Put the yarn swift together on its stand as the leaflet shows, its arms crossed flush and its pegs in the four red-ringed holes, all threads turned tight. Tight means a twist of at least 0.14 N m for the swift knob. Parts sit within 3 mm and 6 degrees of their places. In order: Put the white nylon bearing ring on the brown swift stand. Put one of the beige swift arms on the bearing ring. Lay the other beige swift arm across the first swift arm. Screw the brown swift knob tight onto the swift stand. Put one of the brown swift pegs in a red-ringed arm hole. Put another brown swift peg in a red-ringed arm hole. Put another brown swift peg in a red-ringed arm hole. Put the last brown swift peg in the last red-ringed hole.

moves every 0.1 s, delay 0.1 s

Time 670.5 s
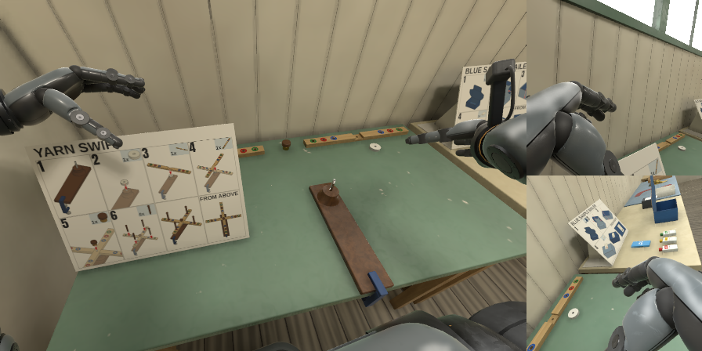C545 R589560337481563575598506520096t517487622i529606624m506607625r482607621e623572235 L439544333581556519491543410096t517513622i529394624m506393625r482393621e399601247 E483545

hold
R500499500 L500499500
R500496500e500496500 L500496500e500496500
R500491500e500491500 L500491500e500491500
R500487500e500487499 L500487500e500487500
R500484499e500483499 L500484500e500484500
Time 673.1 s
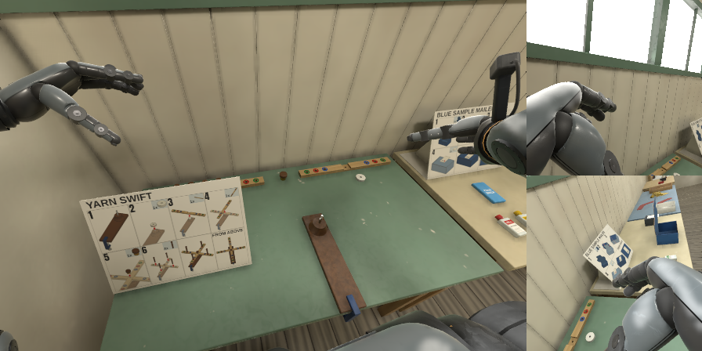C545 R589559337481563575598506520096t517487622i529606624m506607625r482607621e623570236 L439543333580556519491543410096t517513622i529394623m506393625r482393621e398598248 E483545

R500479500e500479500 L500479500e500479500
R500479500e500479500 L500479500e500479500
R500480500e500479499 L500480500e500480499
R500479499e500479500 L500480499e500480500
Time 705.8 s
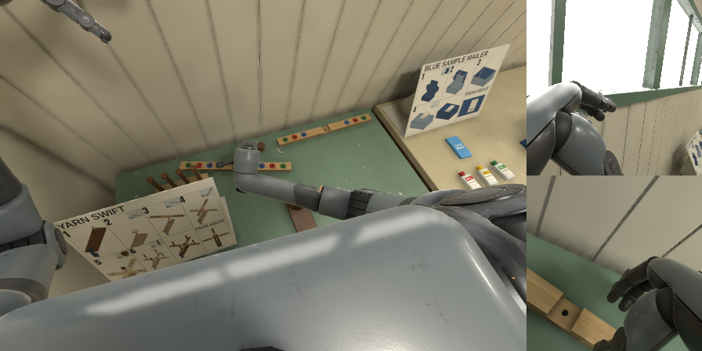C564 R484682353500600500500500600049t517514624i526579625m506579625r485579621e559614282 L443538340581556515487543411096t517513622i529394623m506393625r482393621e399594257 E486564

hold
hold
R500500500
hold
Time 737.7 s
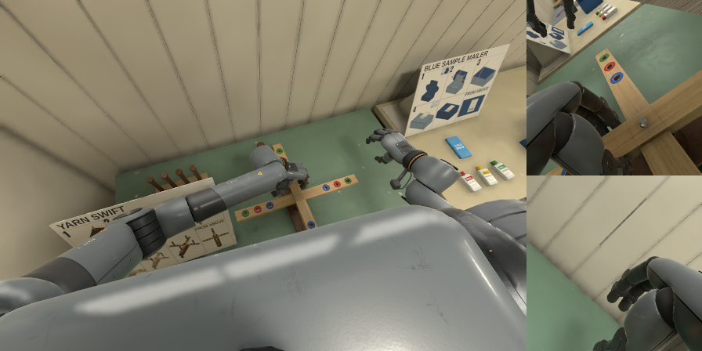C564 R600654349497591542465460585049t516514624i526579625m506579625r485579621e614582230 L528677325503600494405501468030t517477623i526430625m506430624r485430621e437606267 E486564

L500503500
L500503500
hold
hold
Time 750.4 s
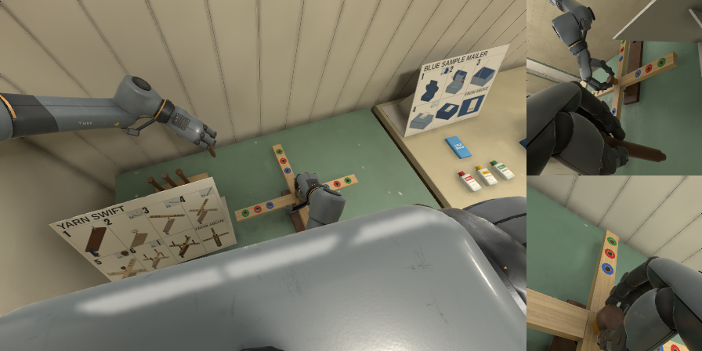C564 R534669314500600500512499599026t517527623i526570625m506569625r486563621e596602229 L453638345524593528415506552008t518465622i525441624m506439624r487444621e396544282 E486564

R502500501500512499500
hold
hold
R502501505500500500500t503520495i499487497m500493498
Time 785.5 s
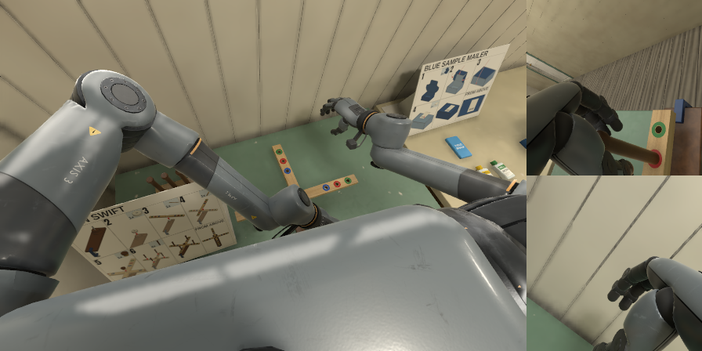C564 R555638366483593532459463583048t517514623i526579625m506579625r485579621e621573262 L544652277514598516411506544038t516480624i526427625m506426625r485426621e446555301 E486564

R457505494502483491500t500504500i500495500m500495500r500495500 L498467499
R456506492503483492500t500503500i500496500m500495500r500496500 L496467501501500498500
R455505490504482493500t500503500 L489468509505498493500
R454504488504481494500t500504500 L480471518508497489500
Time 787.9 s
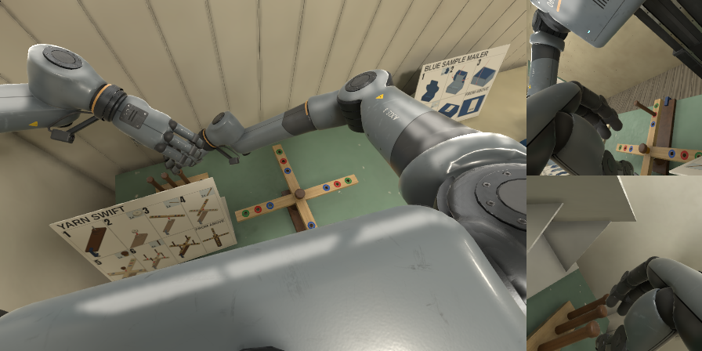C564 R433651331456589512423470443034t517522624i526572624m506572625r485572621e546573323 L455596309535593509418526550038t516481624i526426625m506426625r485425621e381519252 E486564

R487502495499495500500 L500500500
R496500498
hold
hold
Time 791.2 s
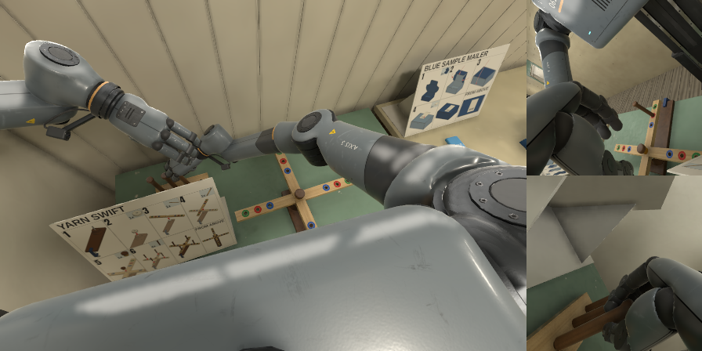C564 R426670333455589511426470440009t515537622i525563624m506561624r486558621e529586312 L455596309535593509417526550038t516481624i526426625m506426625r485425621e381519252 E486564

hold
R500499500
Rt507529486i498479492m500489495
hold
Rt507528487i498480492
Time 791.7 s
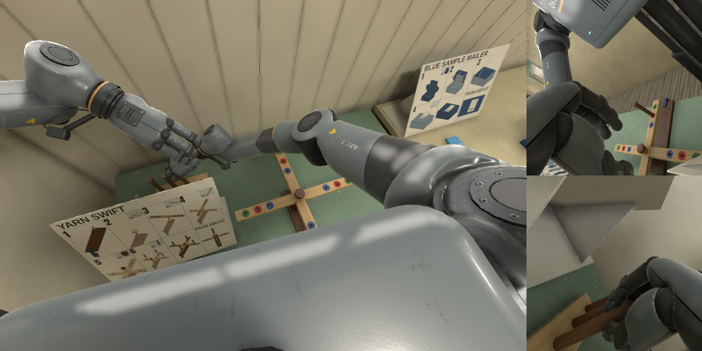C564 R426669333456589511426470440009t515536622i525562624m506561624r487556621e529586312 L455596309535593509417526550038t516481624i526426625m506426625r485425621e381519252 E486564

hold
Rt506527488i498481493m500490496
R499495499t506526488 L494505506502500503500t501497500i500501500m500501500r500502500
R499488499m500491496 L483514518506499509500t501492499i500504499m500503499
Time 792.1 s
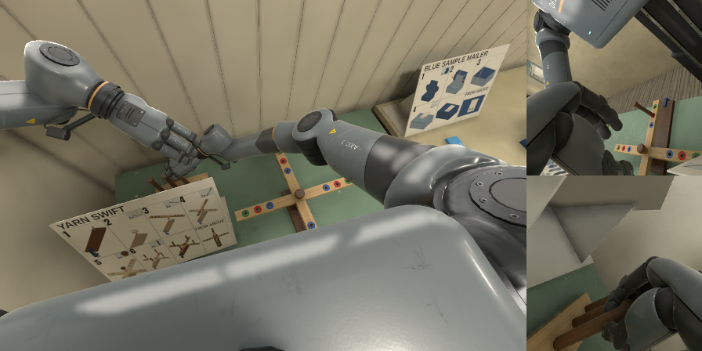C564 R426669333456589511426470440009t516536622i525562624m506561625r487556621e529585312 L455596309535593509417526550038t516480624i526426625m506426625r485425621e381519253 E486564

R503480501499502500500t506525489i498482493 L474522526509498513500t500497500i500501500m500501500
R510473504498505500500 L471526527509498514500t500501500m500501500
R522472506497510499500 L471528525509499514500i500499500
R535475508496515499500t505524490m500492496 L471530522509500513500
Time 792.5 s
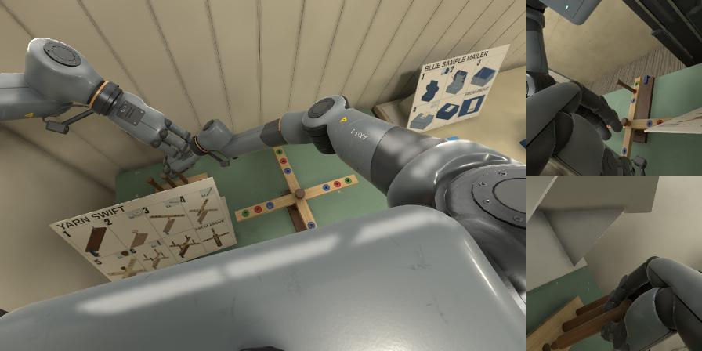C564 R429660334456589512423470445009t517536622i525563625m506560624r487556621e541578320 L443606320517596521414504550033t517477624i526428625m506428625r485427621e383520257 E486564

R544480508495517499500 L471532518509500511500e499512506
R548483508495518499500 L470534515508500508500
R548486507496518500500t504524490m500493497 L470536511507502506500
R548488506496518500500 L470538507506503504500
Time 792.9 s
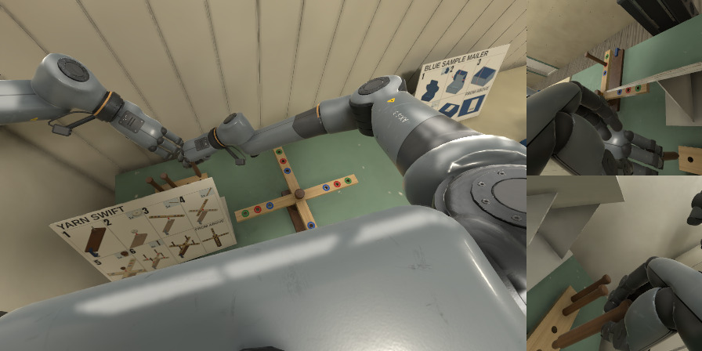C564 R447651338462591517411468469009t517536623i525562624m506560624r487556621e565575321 L429620328504595532414486550034t517478624i526428624m506428625r485427621e382526260 E486564

R548489505497518500500 L471540503504504501500
R550490505498518501500 L471542499502505498500
R550491504498519501500 L475540495499507495500
R550491503498519501500 L479535493496508492500
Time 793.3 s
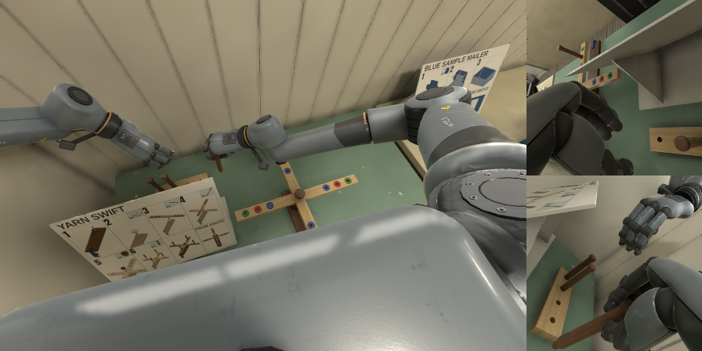C564 R469647340466591523406467495009t517536622i525562624m506560624r487556621e589576311 L417638328506593536418484555034t517478624i526428624m506428625r485427621e381537261 E486564

R550492502499519501500 L483532492494509489500
R550493501500518500500 L488527494492509488500
R550493500500518500500e535499457 L494518496494506491500
R552494500500519501500e533497454 L498508498497503496500
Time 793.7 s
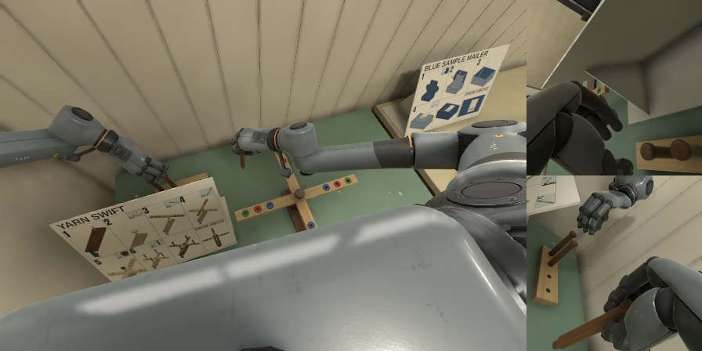C564 R491643341473592530408466521009t517536622i525562624m506560624r487556621e607577293 L411650325526593525425503566034t517478624i526428624m506428625r485427621e384551267 E486564

R551495498500519501500e528498452
R551495496500519500500
R551495495500519500500
R551497495500519500500
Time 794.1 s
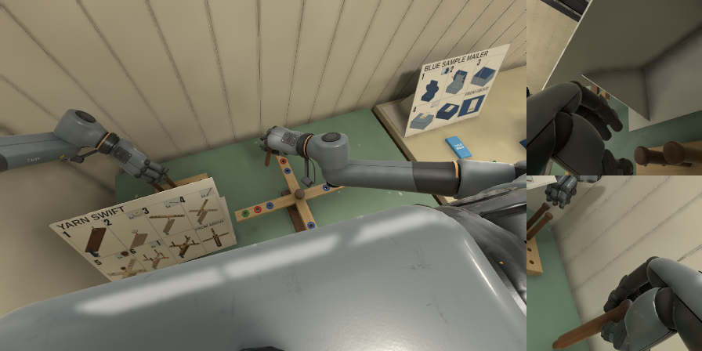C564 R513640341482591536418466546009t516536622i525562624m506560624r487556621e618574273 L411651325528593523426505567034t517478624i526428624m506428625r485427621e384551267 E486564

R551498494501520499500
R551499492501520499500e511489453
R551499490501519499500
R551500489501519498500
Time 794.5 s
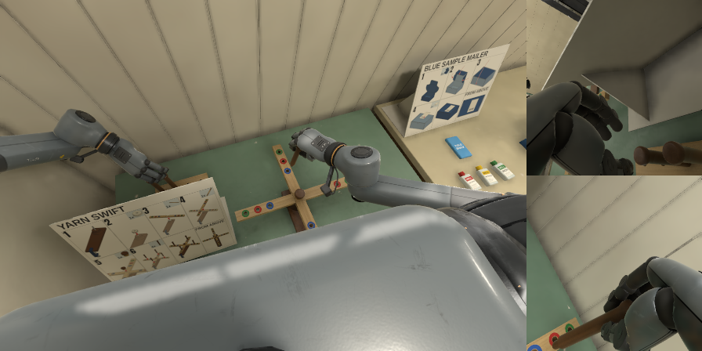C564 R536638337493591541434466566009t516536622i525562624m506560624r487556621e623569253 L411651325528593523426505567034t517478624i526428624m506428625r485427621e384551267 E486564

R550502487502520497500
R549504485502520497500
R546507484501519497500e493496458
R540511484501517496500e492499466
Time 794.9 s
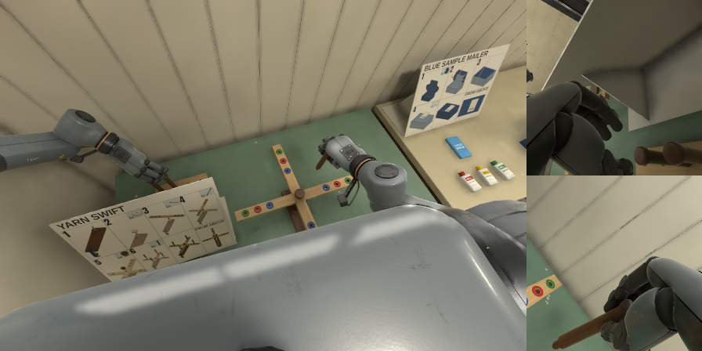C564 R556638332508590543453465581009t516536622i525562624m506560624r487556621e622566233 L411651325528593523426505567034t517478624i526428624m506428625r485427621e384551267 E486564

R532515486501514496500
R522518489501512497500
R513515493500509498500
R505508497
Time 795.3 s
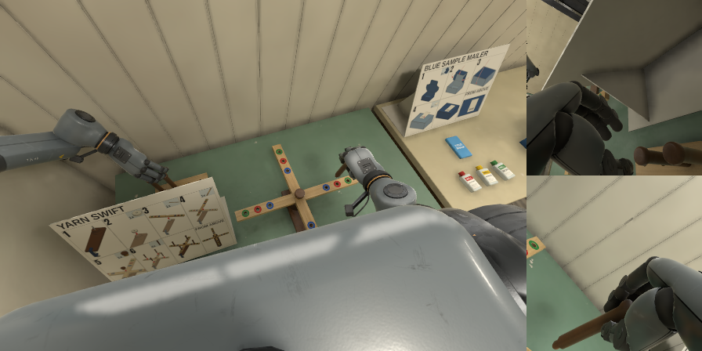C564 R569644326520589541468466588009t516536622i525562624m506560624r487556621e618569224 L411651325527593523426505567034t517478624i526428624m506428625r485427621e384551267 E486564

hold
hold
hold
hold
R502505498499500500500 L500500500
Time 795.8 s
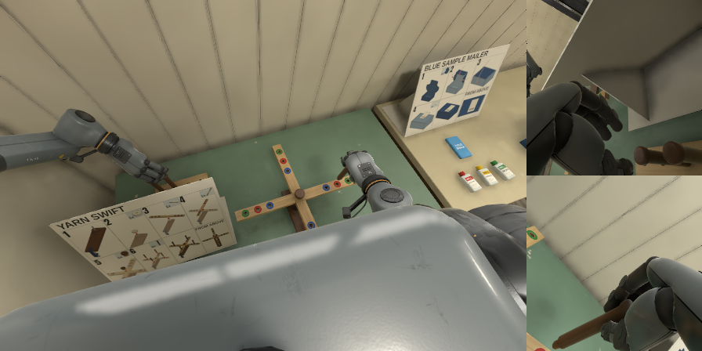C564 R569645325521589541470466589009t516536622i525562624m506560624r487556621e618570224 L411651325527593523426505567034t517478624i526428624m506428625r485427621e384551267 E486564

R503510497498500501500
R503512497497500502500
R503511498497500502500
R503509499e501500504
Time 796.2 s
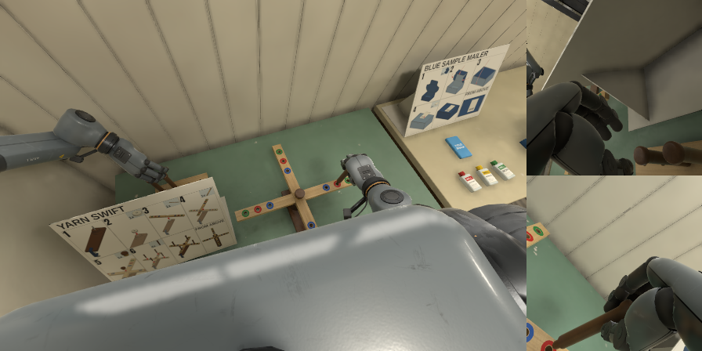C564 R571650324519591537470469590009t516536622i525562624m506560624r487556621e618571224 L411651325528593523426505567034t517478624i526428624m506428625r485427621e384551267 E486564

R501506500e501501504
R501504501t505523491e500502502
R501503502e499503501
R500503502
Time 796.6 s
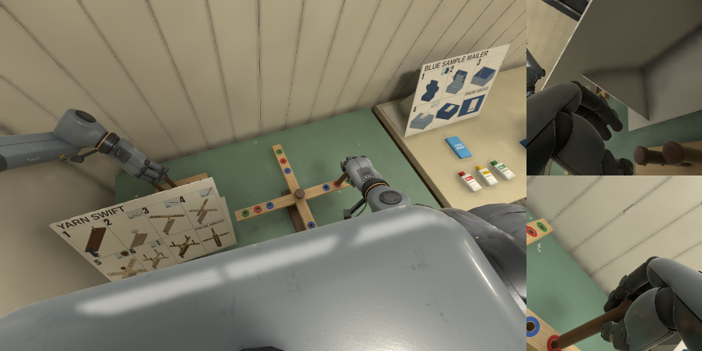C564 R571652325519591537470469591009t517536623i525562624m506559624r487556621e618571225 L411651325528593523426505567034t517478624i526428624m506428625r485427621e384551267 E486564

R500503501
R500503499
hold
R500501499
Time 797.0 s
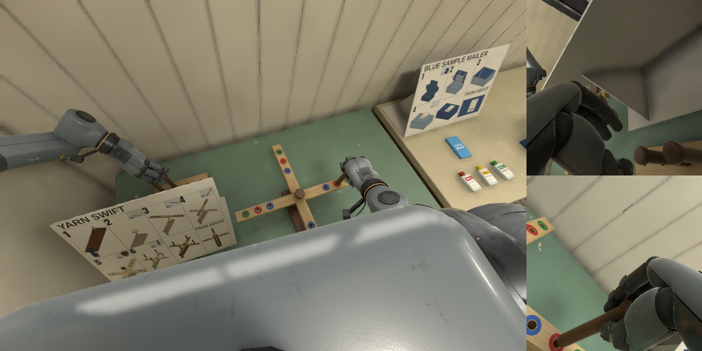C564 R571653325519591537470469591009t517536623i525562624m506559624r487556621e617573225 L411651325528593523426505567034t517478624i526428624m506428625r485427621e384551267 E486564

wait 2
Rt504522491m500494497
R500501500
R500504500
R500507500
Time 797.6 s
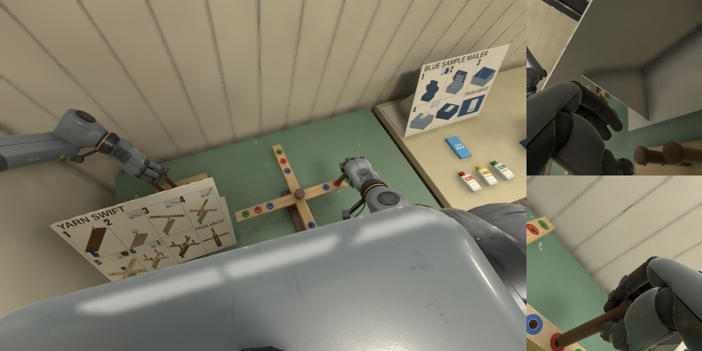C564 R571654325519591537470470591009t517535623i525562624m506559624r487556621e617573224 L411651325528593523426505567034t517478624i526428624m506428625r485427621e384551267 E486564

R499506500
hold
hold
hold
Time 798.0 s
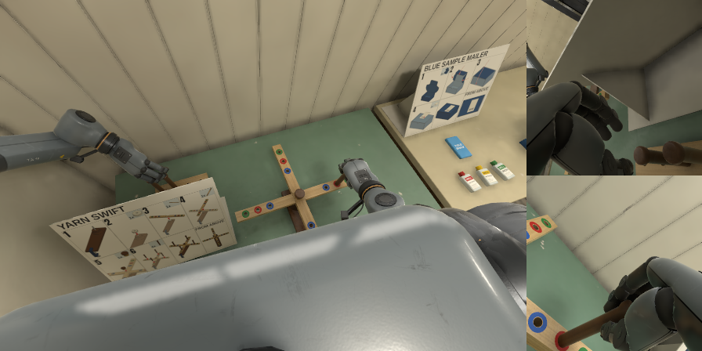C564 R571656325519591537470469591009t517535623i525562624m506559624r487556621e616575224 L411651325528593523426505567034t517478624i526428624m506428625r485427621e384551267 E486564

hold
Rt502512496i499490497m500497499 L499510501500500499500
Rt499500500i500499500m500499500 L498520502
Rt500499500i500501500m500501500r500501500 L499523502
R500500500t500499500i500502500m500502500r500502500 L501520502e508512508
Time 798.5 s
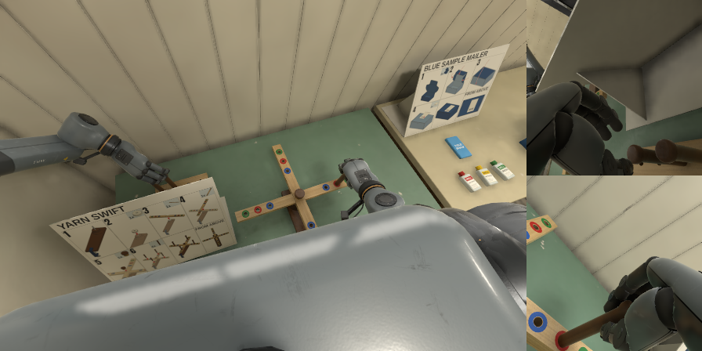C564 R571656325519591537470469591011t516534623i525563625m506560624r487556621e616575224 L411657325529593523426506567034t517478624i526428624m506428625r485427621e386557269 E486564

Rt501499500i500502500m500503500r500503500 L502519502e508512507
Rt500498500i500502500m500503500r500504500 L503518502
Rt500490500i501508500m500508500r499510500 L503518501
Rt500487500i501511500m500511500r499510500 L502517501
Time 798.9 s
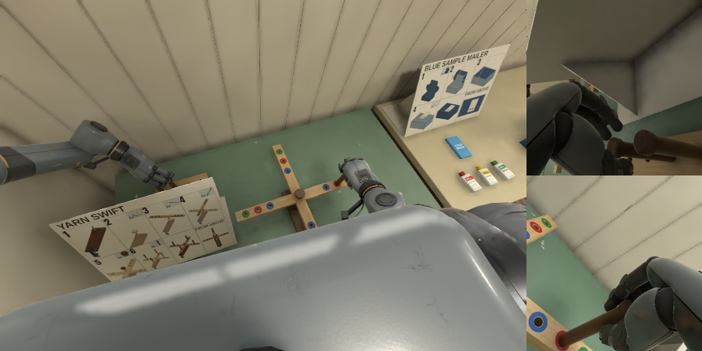C564 R571656325519591537470470591017t517531623i525566625m506564624r486561621e616574224 L411665326529593523426506567034t517478624i526428624m506428625r485427621e390563272 E486564

Rt500490500i501507500r499511500 L501512500
Ri500502500r499507500
L499500500
hold
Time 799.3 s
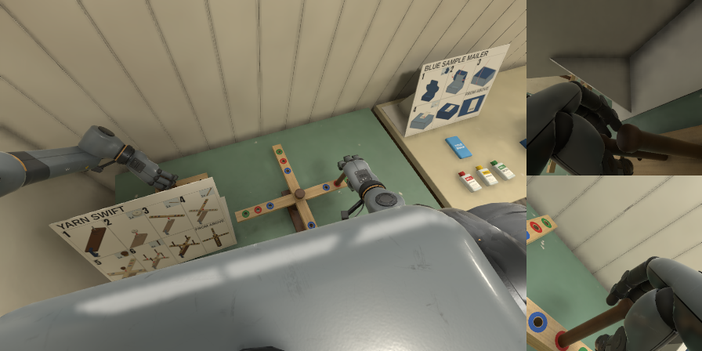C564 R571656325519591537470470591038t517520623i526574625m506574624r485573621e616574224 L412669326529593523426506567034t517478624i526428624m506428625r485427621e391566272 E486564

hold
hold
Lt500494500i500504500m500506500r501506500
Lt500489500i499510500m500511500r501512500
Lt500488500i499510500m500512500r501513500
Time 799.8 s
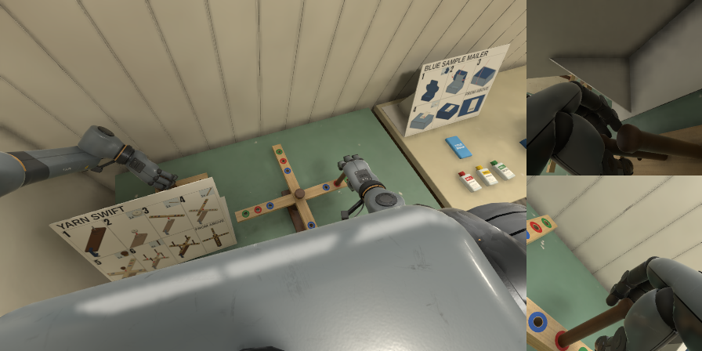C564 R571656325519591537470470591038t517520623i526574625m506574624r485574621e616574224 L412669326528593523426506567028t517475624i526430624m506432625r485431621e391565272 E486564

L500500500t500491500i499511500m500506500r501506499
Lt500496500i500504500m500505500r500505499
Lt500500499i500499500m500502499
L500501500t501486495i500505497m500505497r500504500
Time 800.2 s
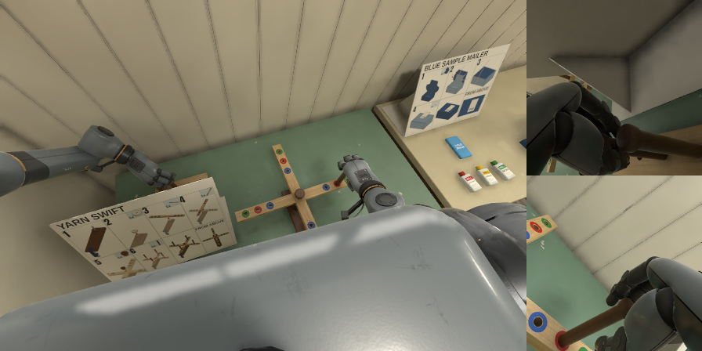C564 R571656325519591537470469591038t517520623i526574625m506574624r485574621e616574224 L412669326528593523426506567012t517468624i525440625m506439626r486441621e391565272 E486564

Lt503474490i499513495m500508496
Lt502477492i499511496
Lt503477491i499512496m500509496r500501500
R500497499 L500498500
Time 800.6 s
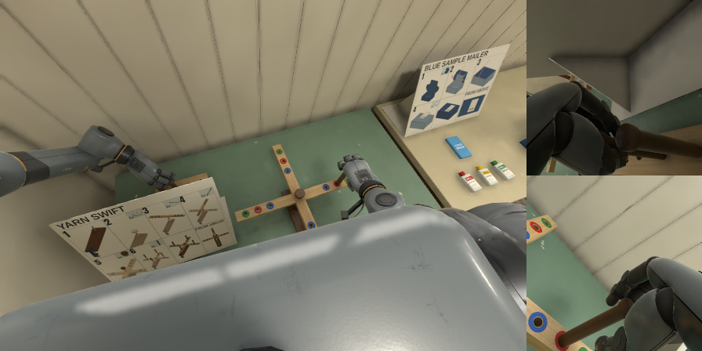C564 R571656325519591537470470591038t517520623i526574625m506574624r485574621e616574224 L412669326528593523426506567009t517465623i525440624m506439625r487444621e391566272 E486564

R500486498 L500492500t503479492
R499475497 L501484501t503480492
R498469496e510474501 L510478503502498501500
R502469497501499500500 L521475506505495502500t503481493i499510496m500509496
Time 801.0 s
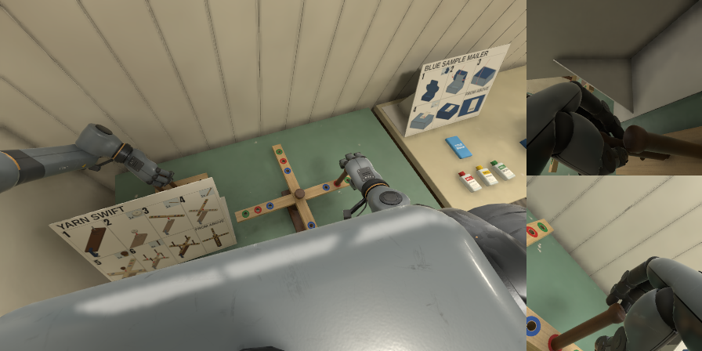C564 R571648324519591537470470591038t517520623i526574625m506574624r485574621e619567224 L412664327528593524426505567009t517465623i525440624m506439625r487445621e389560271 E486564

R517479505504496502500 L535477510506493503500t503482493
R533491513507493504500 L544481513506492504500t503481492i499511496
R536499512506493504500e468528458 L539486511505493503500t502481493
R531503508503493502500e452547460 L529490508503494501500t503478491i499512496m500510496
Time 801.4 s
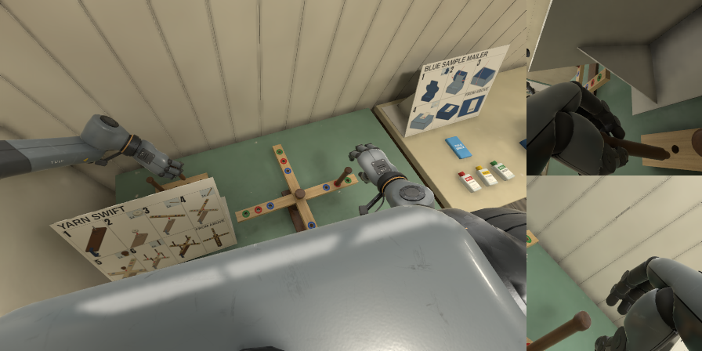C564 R579641327513589544465462586038t517520623i526574625m506574624r485574621e613568212 L427656332520592534419496559009t517465623i525440624m506439625r487445621e386552270 E486564

R525504505501494501500e447553471 L522494506502495501500t503474489i499515494m500511495
R520501505502493501500e459542487 L520495505502496501500
R524501504500492500500e478527500 L525494507502495501500t504475489
R533496504500487501500e497514510 L538490511501492501500t504475490i499514495
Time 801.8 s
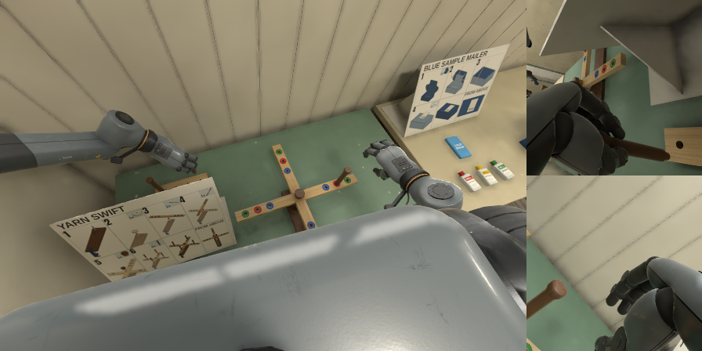C564 R590642329506588547458460581038t517520623i526574625m506574624r485574621e597586206 L437653335515591538415492552008t516465623i525441624m506439625r487445621e388549272 E486564

R540492502499484500500e511504515 L550488513501490501500
R538487499499482499500e519496517 L554487513501489501500
R531483496499482499500e522490516 L554489512501489501500
R524480493498482498500 L553489511500489500500t504477491i499513495m500510496
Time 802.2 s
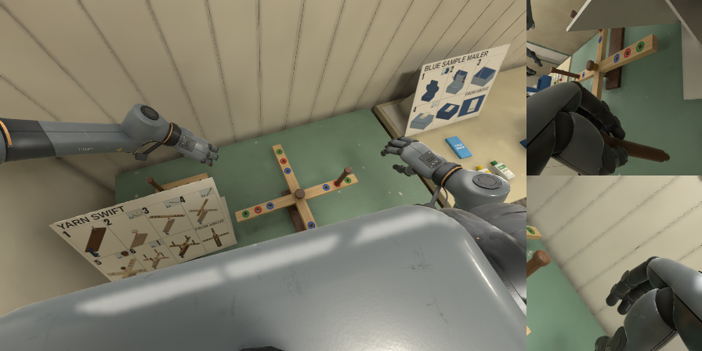C564 R604637329495589546439461569038t517520623i526574625m506574624r485574621e602585212 L457648341507591541408490539008t516465623i525440624m506439625r487445621e393546280 E486564

R519479491498482496500 L551490510500490499500t504478491
R516480491498483496500 L552491509499490499500i499512495
R513481491497483495500 L553492509499489498500t503479492
R510482491497483494500 L554493509499489498500
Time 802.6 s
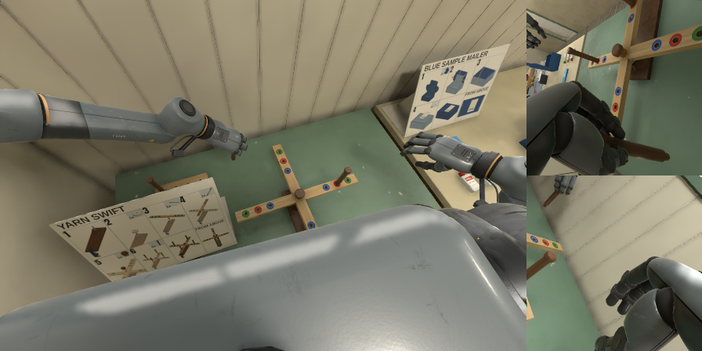C564 R612628326488590542421466551038t517520623i526574625m506574624r485574621e611578217 L480644345501591541403491524009t517465623i525440624m506439625r487445621e407543291 E486564

R508484491497483494500 L554494507498489497500
R506484491498484494500 L554496505498489496500
R504484491498484493500 L552498504498489495500
R503485492498484492500e510487511 L548501502498490494500
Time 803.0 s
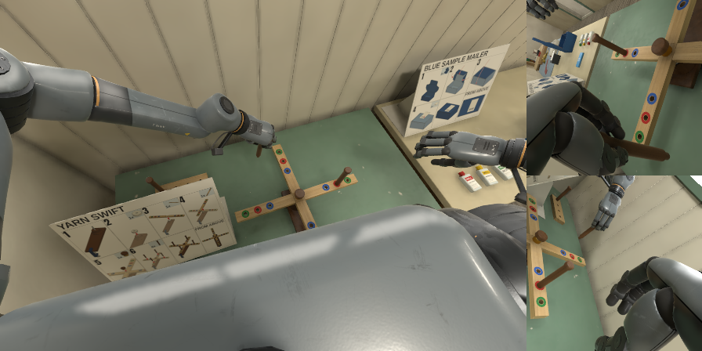C564 R615621322487592536408475531038t517520623i526574625m506574624r485574621e616570221 L503642348499593538400496508009t517465623i525440624m506439625r487445621e423542298 E486564

R502488494498486493500e506494509 L541504500498491494500
R501494497 L531508499498493495500
R500498499500498499500 L521509499499495496500
R499500500500499500500 L509506499t503480492i499511496
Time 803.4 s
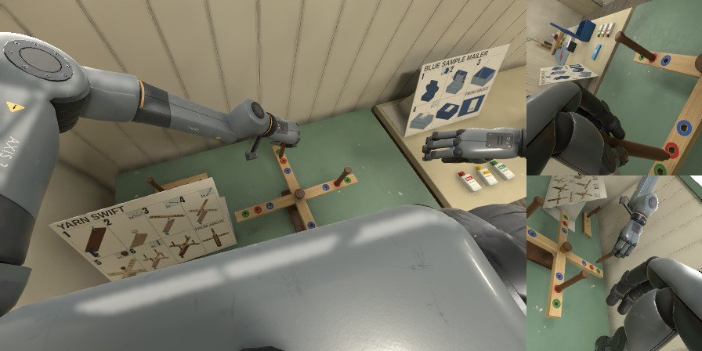C564 R616617320489594532403483517038t517520623i526574625m506574624r485574621e618568223 L519645349501594534400503495009t517465623i525440624m506439625r487445621e432548300 E486564

L502502499500499499500t503485495i499508497m500508496
hold
hold
L496506503499500498500t502484494i499509497m500508497
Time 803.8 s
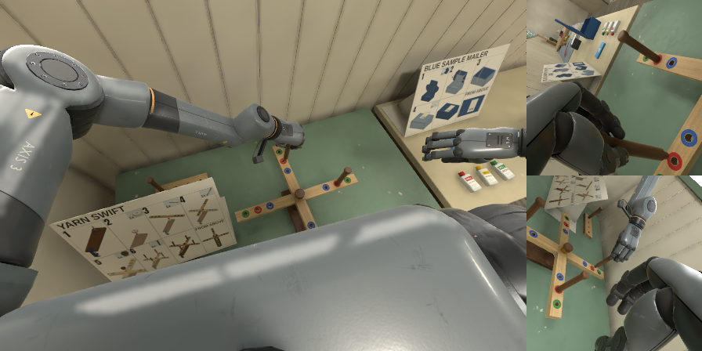C564 R616617320489594532403483516038t517520623i526574625m506574624r485574621e618568224 L521646349502594534400505493009t517466623i525440624m506440624r487445621e432549300 E486564

L492511505498500496500t502483494
L493511504t502482494i499510497
L497506502
L500504500
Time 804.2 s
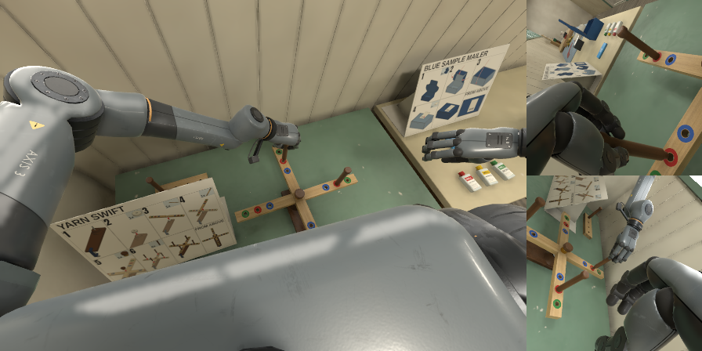C564 R616617320489594532403483516038t517520623i526574625m506574624r485574621e618568223 L519649350505594532401508493009t517465623i525440624m506440625r487445621e429556299 E486564

R501500499 L501504499
L501505499
L500505500t502484495i499509497
L499503500
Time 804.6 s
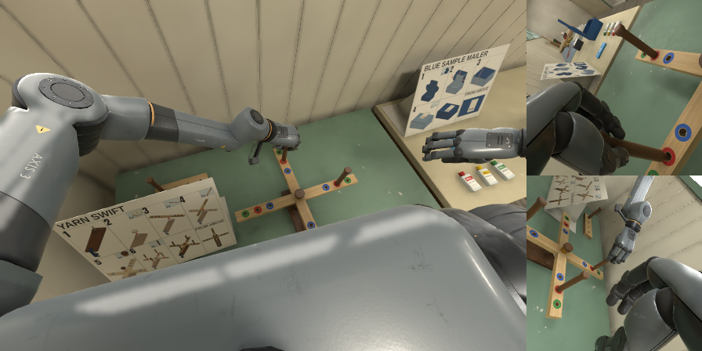C564 R616617320489594532403483516038t517520623i526574625m506574624r485574621e618568223 L519651350505594533401508493009t517465623i525440624m506439625r487445621e429558299 E486564

hold
Lt502485495i499508497m500507497
hold
L500499500
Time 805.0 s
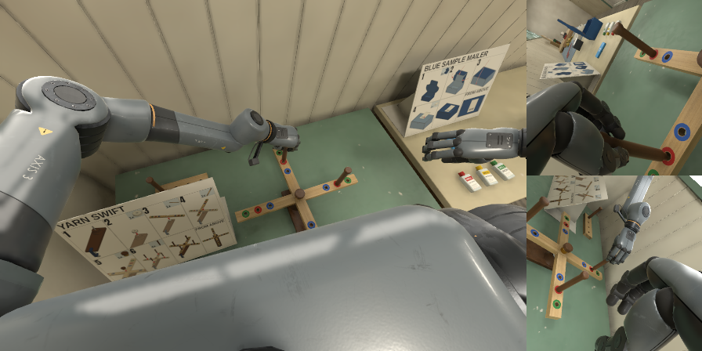C564 R616617320489594532403483516038t517520623i526574625m506574624r485574621e618568223 L519652350505594533401508493009t517466623i525440624m506440625r487445621e430558299 E486564

L500492500t501486495
L500485500
L500488500
hold
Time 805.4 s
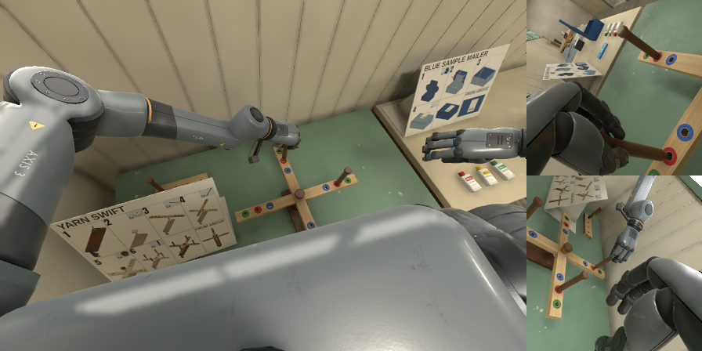C564 R616617320489594532403483516038t517520623i526574625m506574624r485574621e618568223 L519648350505594533401508493009t517466623i525441624m506440625r487445621e429554299 E486564

L500500499t502484494
hold
hold
hold
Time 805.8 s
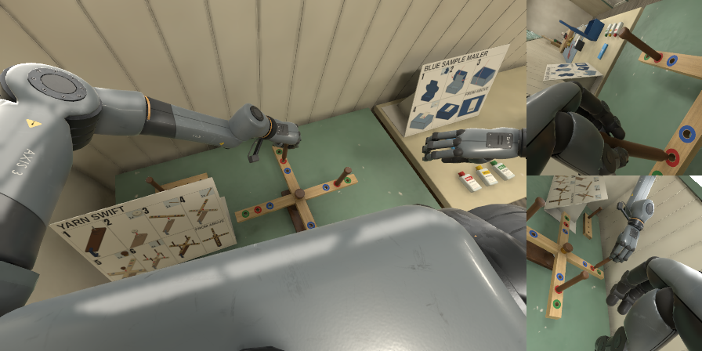C564 R616617320489594532403483516038t517520623i526574625m506574624r485574621e618568223 L519648350505594533401508493009t517466623i525440624m506440625r487445621e429554299 E486564

Lt502483494i499509497m500508497
Lt502482494
L500501500499500500500
L500503500498500501500
L500505500498500501500
